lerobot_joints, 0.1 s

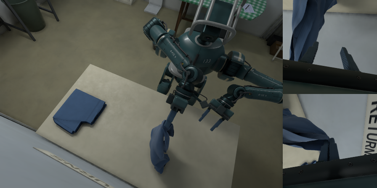R joints 142 5 -120 70 101 -66 -30, 602 -24 1328, 77 -6 -64, 64 4 77, 2. L joints 124 63 -103 135 64 -60 -115, 465 164 1180, 79 -27 -55, 32 95 -1, 58. Torso joints 416. Base. Camera 822 -65 1915, -44 -16 -88, -41 91 4
{"right_j1.pos": 142.4, "right_j2.pos": 5.1, "right_j3.pos": -119.6, "right_j4.pos": 70.0, "right_j5.pos": 101.3, "right_j6.pos": -66.1, "right_j7.pos": -30.0, "right_grip.pos": 2, "left_j1.pos": 124.0, "left_j2.pos": 63.3, "left_j3.pos": -102.7, "left_j4.pos": 134.9, "left_j5.pos": 64.2, "left_j6.pos": -59.9, "left_j7.pos": -115.2, "left_grip.pos": 53, "t1.pos": 416.1, "forward.pos": 0.0, "left.pos": 0.0, "turn_left.pos": 0.0}

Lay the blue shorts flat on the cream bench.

{"right_j1.pos": 140.9, "right_j2.pos": 2.7, "right_j3.pos": -119.4, "right_j4.pos": 64.2, "right_j5.pos": 103.6, "right_j6.pos": -70.4, "right_j7.pos": -29.2, "right_grip.pos": 0, "left_j1.pos": 121.3, "left_j2.pos": 62.0, "left_j3.pos": -103.5, "left_j4.pos": 136.3, "left_j5.pos": 57.9, "left_j6.pos": -58.9, "left_j7.pos": -110.8, "left_grip.pos": 53, "t1.pos": 416.2, "forward.pos": -0.2, "left.pos": 0.1, "turn_left.pos": 0.0}
